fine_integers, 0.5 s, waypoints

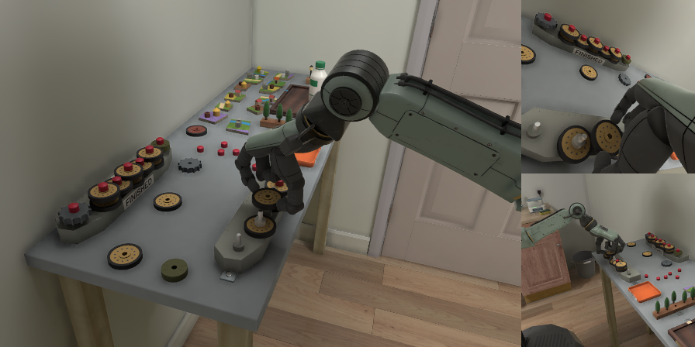R 516 70 798, 0 0 -100, 98 -20 0, 30, tips 21 23 130, 22 89 131, 8 54 76, -14 51 67. Base. Camera 185 562 1198, 50 -70 -51, -80 -59 3
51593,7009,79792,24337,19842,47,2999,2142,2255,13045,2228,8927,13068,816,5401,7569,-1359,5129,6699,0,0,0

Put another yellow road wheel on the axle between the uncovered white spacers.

51611,6934,78562,24340,19837,41,1470,2178,2686,12960,2259,8427,12936,818,5411,7572,-1355,5103,6717,0,0,0
